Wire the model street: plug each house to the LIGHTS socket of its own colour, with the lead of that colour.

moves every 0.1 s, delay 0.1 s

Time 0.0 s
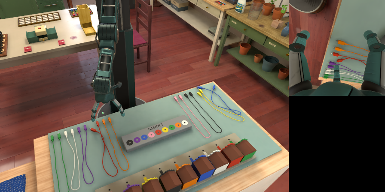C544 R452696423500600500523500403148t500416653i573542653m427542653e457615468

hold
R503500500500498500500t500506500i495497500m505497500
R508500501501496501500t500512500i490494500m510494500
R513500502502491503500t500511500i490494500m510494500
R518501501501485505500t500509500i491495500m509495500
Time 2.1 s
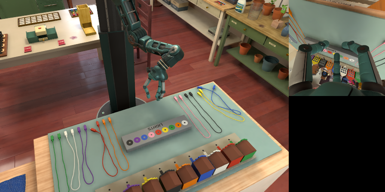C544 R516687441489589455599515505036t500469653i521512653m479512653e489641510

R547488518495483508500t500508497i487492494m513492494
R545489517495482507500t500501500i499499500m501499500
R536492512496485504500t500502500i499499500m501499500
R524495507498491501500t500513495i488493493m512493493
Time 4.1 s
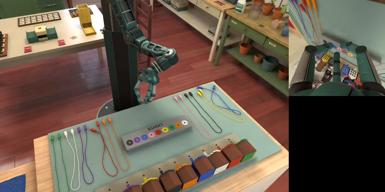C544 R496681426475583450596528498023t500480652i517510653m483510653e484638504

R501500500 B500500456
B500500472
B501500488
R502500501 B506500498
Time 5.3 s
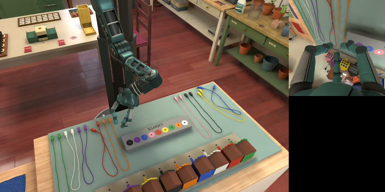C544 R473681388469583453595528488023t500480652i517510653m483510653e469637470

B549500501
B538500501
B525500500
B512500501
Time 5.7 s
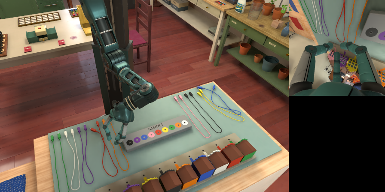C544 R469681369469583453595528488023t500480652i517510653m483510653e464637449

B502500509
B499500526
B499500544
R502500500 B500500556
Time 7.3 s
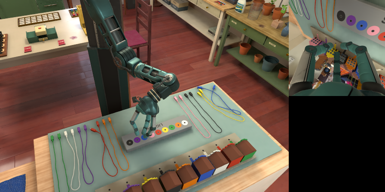C544 R498681378480583447596528509023t500480652i517510653m483510653e476637453

hold
hold
R494502504502499500500
R488504509506497500500
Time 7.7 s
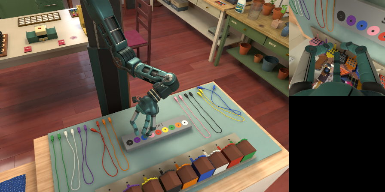C544 R497681378481583448596528509023t500480652i517510653m483510653e476637453

R482506513513494500500
R480507514519492500500
R477508516524490501500
R475509517527488501500
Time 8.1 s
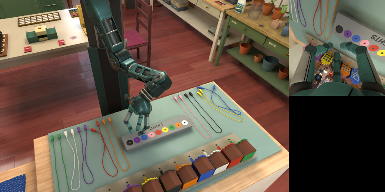C544 R490684384484592465594525524023t500480652i517510653m483510653e470641455

R475510517528487501500
R475510518528488501500
R474510518528488501500
R474510518528487501500
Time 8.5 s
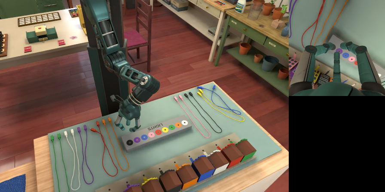C544 R479688392486599501587512548023t500480652i517510653m483510653e464642453

R475511518528487501500
R475511518528488501500
R475512519528488501500
R475513519527488501500
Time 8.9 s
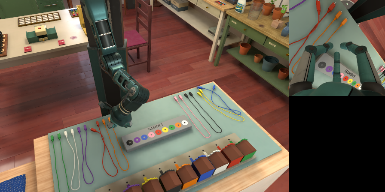C544 R468693401481590538577490563023t500480652i517510653m483510653e461641448

R478514518525489500500
R481514516522490500500
R487515513516492500500
R492514510509495500500
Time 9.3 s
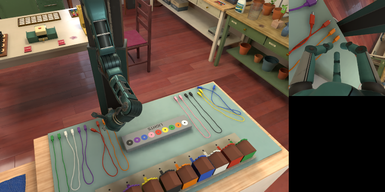C544 R459698409472572563566467567023t500480652i517510653m483510653e459639443

R496511507504498500500
R498507504
R499504502
hold
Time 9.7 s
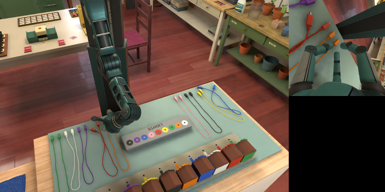C544 R457702411470568567564463567023t500480652i517510653m483510653e459638442

hold
hold
R498501506504500502500
R496503512507500504500
R495507513508500505500
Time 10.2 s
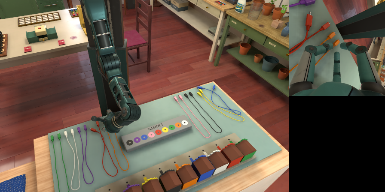C544 R457702412469567568565462566023t500480652i517510653m483510653e459638442

R496511510508500504500
R497510506506500503500
R499507502503500501500
R500505501501500500500
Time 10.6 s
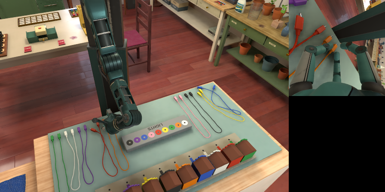C544 R455706417465557575567459562023t500480652i517510653m483510653e462635437

R499504501
R499502500500500500500
R500501500
hold
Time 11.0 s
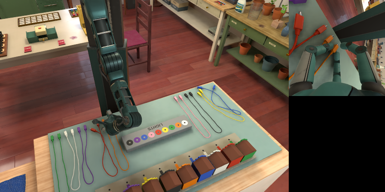C544 R455707417465556575567459561023t500480652i517510653m483510653e463633435

hold
Rm499501500
hold
Rt500504501i495497500m504498500
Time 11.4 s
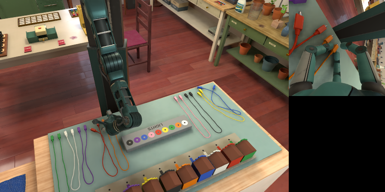C544 R455707417465556575567459561022t500480652i517510653m483510653e463633435

hold
Rt500505500
Rt500506500i495497500m505497500
Rt500506500i495497500m505497500
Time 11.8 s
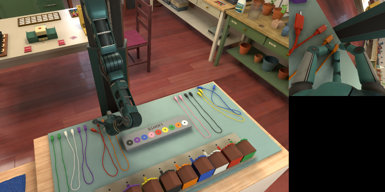C544 R455707417465556575567459561014t500484653i513507653m486508653e463633435

Rt500500499i495497500m500500499
Ri495497500m500500499
Rt500504498i498499499m504498498
Rt500508498i496497497m508495497
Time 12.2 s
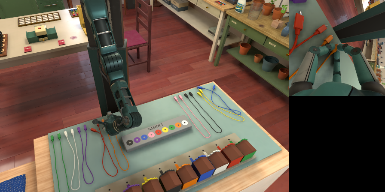C544 R455707417465556575567459561010t500485653i508504653m486508653e463633435

Rt500511496i492496494m512493494
Rt500511495i491495494m514492493
hold
R500498500i496498497
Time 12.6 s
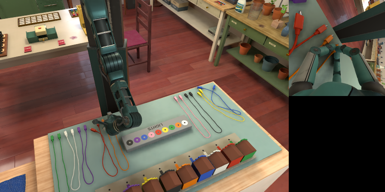C544 R455707417465556575567459561003t500488653i502501649m487507653e463633435

R500495499
R501490498499500499500
R502484496497499498500
R505478492494498496500
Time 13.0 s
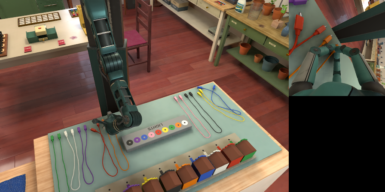C544 R455705417466557575567459562002t500488653i501501649m487507653e462635437

R510471484490497492500
R516469475486496490500
R520472469485496489500
R523477465485496489500
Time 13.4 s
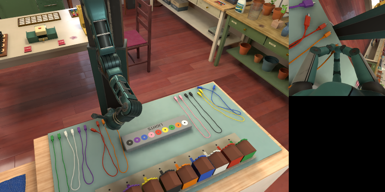C544 R459695410469570565560462570002t500488653i501501648m487507653e459639444

R524480463485496489500i497499498m513491492
R525483464485496489500
R526484466485496489500
R529486468485496489500
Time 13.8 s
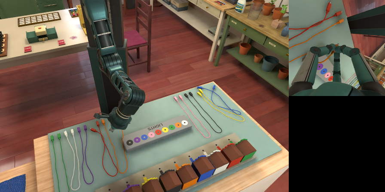C544 R470686395479586546550469581002t500488653i501501648m488507653e461637442

R532488471484496488500i497499499m513491492
R535490473484496488500i497499499m513491492
R537493477485496488500i497499499m513491492
R540494479485496489500m513491492
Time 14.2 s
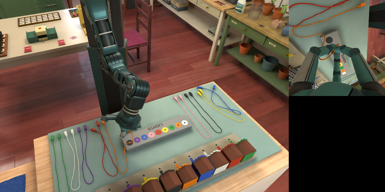C544 R483681382492597524540481589002t500488653i501501649m488507653e464636440

R542497483484496489500m513491492
R543498485484496488500m513491492
R543500486484496488500m513490492
R544501485484496488500m513490492
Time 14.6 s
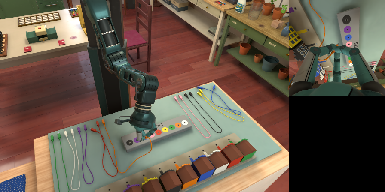C544 R501680373508600502533495594002t500488653i501501649m488507653e467636442

R543503485485496489500m513490492
R542506484485496489500t499511495m513490492
R541511482484496488500t499511495m513490492
R532521484484497489500t499511495m513490492
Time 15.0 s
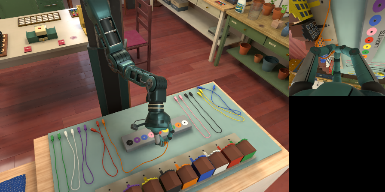C544 R521681366525595482527511596002t500488653i501501649m488507653e471636445

R518532491486497490500t499511495m513490492
R507536497489497492500t499511495i497499499m513490492
R500530500493498494500t499511495i497499499m513490492
R498521500496499497500t499511495i498499499m513490493
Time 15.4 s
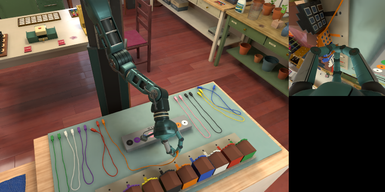C544 R531692362539586466526526593002t500488653i501501649m488507653e471637448

R499514500m513490492
R500507500m513490492
R500503500t499511495m513490492
R499501500500500500500t499511495m513489492
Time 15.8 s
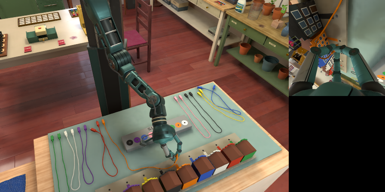C544 R531698362542583463525528593002t500488653i501501649m488507653e470638448

Rt499511495m513489492
Rt499511495i498500499m513489492
Rt499511495i498500499m513489492
Rt499512493i496499497m515488490
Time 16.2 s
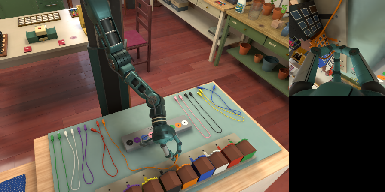C544 R531698362542583463525528593002t500488653i501501649m488507653e470638448

R500502500501500501500t499516491i491496494m519485487
R499504500502500501500t499516491i491496494m519485486
R498505500503499502500t499516491i491496494m519485486
R498505499503499502500t499516492i492496495m519485487
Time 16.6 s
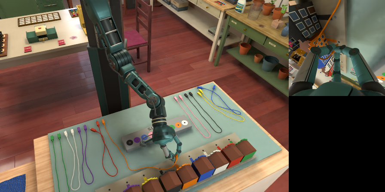C544 R530700362541584465525527593001t500488653i501501649m488507653e471637447

R499504499502500501500t499512494i497500499m514488491
R500504500t499512494i498500499m514488491
R501504501t499512494i498500499m514488491
R501504502t499513494i496499498m515487490
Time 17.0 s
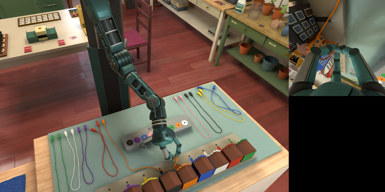C544 R530701361540586467524525594002t500488653i501501649m488507653e471636446

R499504500t499514493i495498497m517486489
R497504497t499515492i493497496m519485487
R499504499501500501500t499516491i492497495m519485487
R502504502t499516491i492497495m519485487
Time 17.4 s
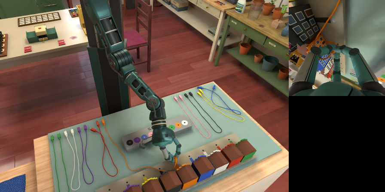C544 R530702361540585467524525594001t500488653i501500649m488507653e472636445

R502504501t499516491i493497495m518485487
R500505499t499516492i493497496m518485487
R500507499t499516492i493497496m518485487
Rt499516491i493497496m518485487
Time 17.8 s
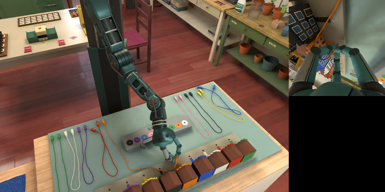C544 R530702361540586467524525594001t500488653i501500648m488507653e472635445

R501507500t499516491i493498496m518485487
Rt499516491i493498496m518485487
Rt499516491i494498496m518485487
Rt499516491i494498496m518485487
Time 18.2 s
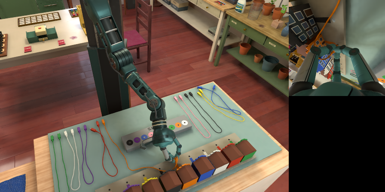C544 R530702361540586467524525594001t500488653i501500648m488507653e473635444

Rt499516492i494498497m518485487
R500507500t499516492i494498497m518485487
R500509500t499516491i494498497m518484487
R500510500t499516491i494498497m518484487
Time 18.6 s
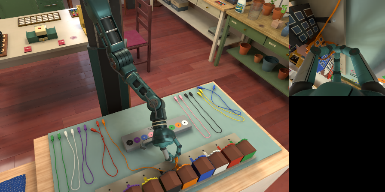C544 R530702361540586467524525594001t500488653i501501648m488507653e473634444

R500511501t499516491i494498497m518484487
Rt499516491i494498497m518484487
Rt499516492i495498498m518484487
Ri490494494m520489488
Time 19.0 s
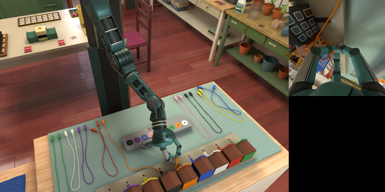C544 R530702361540585467524525594001t500488653i501500648m488507653e473634443

hold
hold
R500508501
R500505501
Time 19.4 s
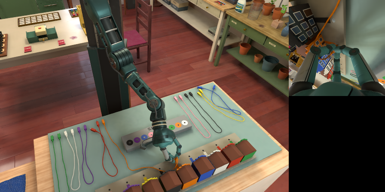C544 R530702361540585467524525594001t500488653i501500648m488507653e473634443

R501502501
R501500501
R501497501
R500494501
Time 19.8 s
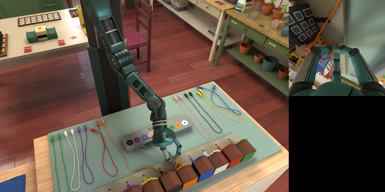C544 R530702361539586467524525594001t500488653i501500649m488507653e472635444

R500491500t500514493i492496494m517490490
R500489500t500513494i494497496m516491491
R500493500t500512494i495497496m515491492
R500496500
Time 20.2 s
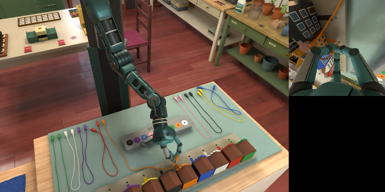C544 R530699361539586467524525594001t500487653i500500649m488507653e471636446

hold
hold
hold
R499503501
R498505501
